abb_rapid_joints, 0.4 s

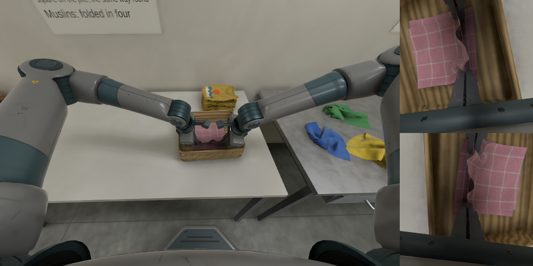R joints 104 35 -125 127 -117 52 14, 540 -114 33, 28 20 -94, 96 -7 27, 3. L joints 95 25 -110 120 66 -64 10, 545 21 34, 26 -18 -95, -96 2 -27, 2. Torso joints 653. Base. Head 0 49. Camera 134 -1 575, 66 0 -75, 0 -100 0
T_ROB_R: MoveAbsJ [104.3,34.6,-124.8,126.6,-117.4,51.6,14.0], vmax, fine, tool0;
T_ROB_R: g_MoveTo 2.6;
T_ROB_L: MoveAbsJ [94.6,24.5,-110.4,119.9,65.9,-63.6,9.8], vmax, fine, tool0;
T_ROB_L: g_MoveTo 2.2;
Set_torso [652.7];
Set_base [0.0,0.0,0.0];
Set_head [0.0,48.7];

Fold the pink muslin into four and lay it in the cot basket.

T_ROB_R: MoveAbsJ [104.6,34.3,-125.0,125.3,-113.0,50.7,11.3], vmax, fine, tool0;
T_ROB_R: g_MoveTo 12.6;
T_ROB_L: MoveAbsJ [94.6,24.7,-110.2,119.1,68.8,-63.2,8.1], vmax, fine, tool0;
T_ROB_L: g_MoveTo 17.2;
Set_base [0.0,-0.2,0.0];
Set_head [0.0,48.6];
